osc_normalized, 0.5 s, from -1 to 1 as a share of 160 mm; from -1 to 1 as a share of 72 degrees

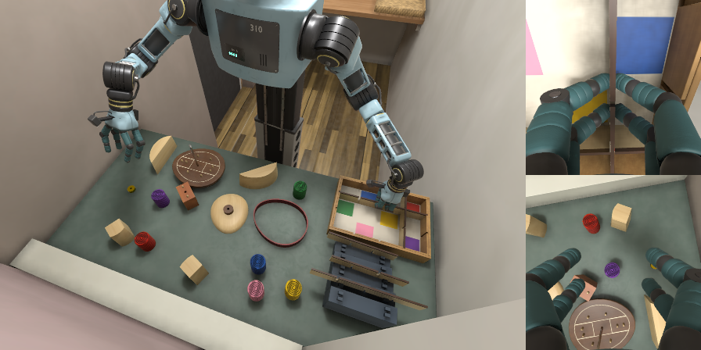R 490 -242 1174, 50 0 -87, -1 -100 0, 63, tips 19 -40 131, 19 40 131, -19 40 131, -19 -40 131. L 115 546 888, -4 0 -100, -99 -15 4, 0, tips 19 6 130, 19 -8 130, -19 -8 130, -19 6 130. Base. Camera 731 388 1769, -49 -29 -82, -47 88 -3

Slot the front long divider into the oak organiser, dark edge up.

[0.000, 0.000, 0.000, 0.000, 0.000, 0.000, -0.14, 0.000, 0.000, 0.000, 0.000, 0.000, 0.000, 0.000, 0.000, 0.000, 0.000, 0.000, 0.000, 0.000, 0.000, 0.000, 0.000, 0.000, 0.000, 0.83, 0.000, 0.172, 0.089, 0.000, -0.270, 0.185, 0.000, -0.269, 0.184, 0.000, 0.261, 0.180, 0.000, 0.000, 0.000]
